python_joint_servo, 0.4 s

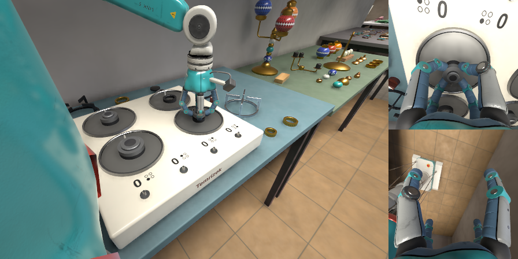R joints 94 103 -82 134 -70 85 -11, 303 -369 347, 1 1 -100, -49 -87 -1, 126, tips 0 -73 123, 72 0 123, 0 72 123, -72 0 123. L joints 47 73 -69 107 -104 69 -80, 394 381 87, -1 -1 -100, -58 -82 1, 29, tips 0 21 122, 21 0 121, 0 -21 122, -21 0 121. Torso joints 536. Base. Head 52 38. Camera 129 68 343, 49 62 -61, 78 -62 0
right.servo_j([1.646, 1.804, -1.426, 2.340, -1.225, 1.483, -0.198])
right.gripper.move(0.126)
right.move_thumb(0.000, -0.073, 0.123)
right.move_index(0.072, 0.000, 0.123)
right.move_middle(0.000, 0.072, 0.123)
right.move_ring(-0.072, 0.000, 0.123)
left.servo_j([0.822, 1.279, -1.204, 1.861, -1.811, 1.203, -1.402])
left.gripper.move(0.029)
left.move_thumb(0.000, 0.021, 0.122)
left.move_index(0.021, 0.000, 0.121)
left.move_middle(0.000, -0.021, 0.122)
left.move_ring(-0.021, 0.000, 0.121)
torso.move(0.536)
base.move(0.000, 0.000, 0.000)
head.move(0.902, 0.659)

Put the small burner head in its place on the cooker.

left.servo_j([0.816, 1.270, -1.208, 1.850, -1.820, 1.195, -1.403])
left.gripper.move(0.014)
left.move_thumb(0.000, -0.011, 0.098)
left.move_index(-0.017, -0.001, 0.091)
left.move_middle(-0.001, 0.022, 0.084)
left.move_ring(0.017, -0.001, 0.093)
base.move(0.000, 0.000, 0.001)
head.move(0.900, 0.658)
